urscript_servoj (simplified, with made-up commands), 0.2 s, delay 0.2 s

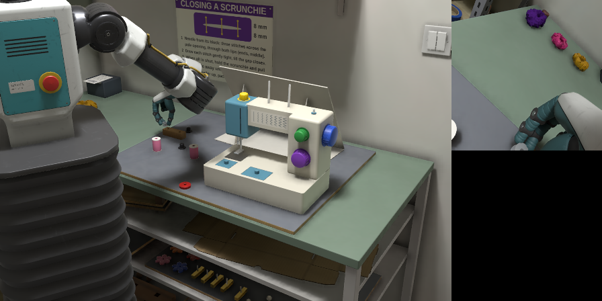R joints 7 48 86 74 -67 -47, 438 -446 884, 0 0 -100, 77 64 0, 14, tips 16 30 124, 24 59 125, 6 58 125, -10 41 59, -21 40 54. Torso joints 431. Base. Camera -1238 51 1570, 83 -36 -42, -41 -91 -2
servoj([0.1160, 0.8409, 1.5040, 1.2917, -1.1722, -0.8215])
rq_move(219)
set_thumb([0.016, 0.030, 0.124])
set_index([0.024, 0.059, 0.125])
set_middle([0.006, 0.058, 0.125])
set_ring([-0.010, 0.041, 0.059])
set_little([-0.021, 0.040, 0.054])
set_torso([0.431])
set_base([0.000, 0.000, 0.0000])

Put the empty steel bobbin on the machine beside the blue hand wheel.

servoj([0.1925, 0.8445, 1.6194, 1.0997, -1.2331, -0.4144])
rq_move(255)
set_thumb([0.016, 0.036, 0.122])
set_index([0.023, 0.058, 0.125])
set_middle([0.006, 0.054, 0.124])
set_ring([-0.011, 0.042, 0.059])
set_base([0.000, 0.000, 0.0003])
